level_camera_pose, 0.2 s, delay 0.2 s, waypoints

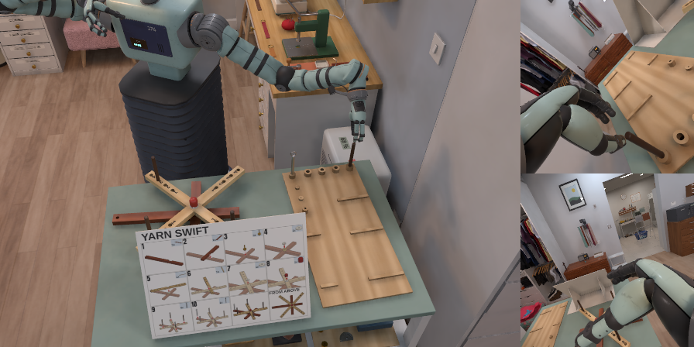R -435 687 1285, 85 42 -31, -33 -4 -94, 81, tips 13 -10 103, 18 89 104, 3 90 105. L 305 1024 1169, 2 98 -18, -13 18 97, 28, tips 13 -19 104, 20 -59 105, 5 -59 105. Base. Camera 1185, 0 72 70, 100 1 0
R391672571585542469467496406081t500500500i500500500m500500500 L576756542502598482487518597028t500500500i500500500m500500500 B500500500

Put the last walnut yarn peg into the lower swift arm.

R391672571585541469467495406081 L576758542503598482487518597028i500501500 B500499500
